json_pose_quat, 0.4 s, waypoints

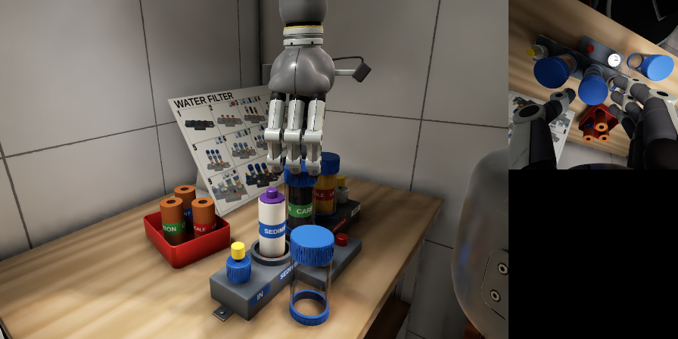R 520 74 913, 0 -1 -100, -80 60 -1, 64, tips 0 -44 176, 30 43 178, 0 42 178, -30 42 178. Camera 41 310 1081, 90 -28 -34, -31 -95 -3
{"arm": {"position": [0.520, 0.074, 0.913], "rotation": [0.001, 0.450, -0.893, 0.003], "gripper": 0.064, "thumb": [0.000, -0.044, 0.176], "index": [0.030, 0.043, 0.178], "middle": [0.000, 0.042, 0.178], "ring": [-0.030, 0.042, 0.178]}}

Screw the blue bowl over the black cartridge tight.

{"arm": {"position": [0.520, 0.074, 0.897], "rotation": [0.002, 0.536, -0.844, 0.003], "gripper": 0.052, "thumb": [0.000, -0.038, 0.176], "index": [0.030, 0.036, 0.178], "middle": [0.000, 0.036, 0.178], "ring": [-0.030, 0.035, 0.178]}}
